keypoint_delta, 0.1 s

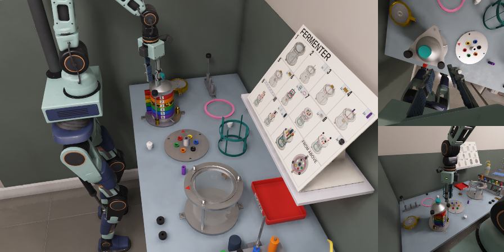R -152 806 1202, -1 100 0, 72 0 -70, 42. Base. Camera 1065, 0 67 75, 100 0 0

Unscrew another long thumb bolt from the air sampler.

R501508500500500500500500500 B500500500
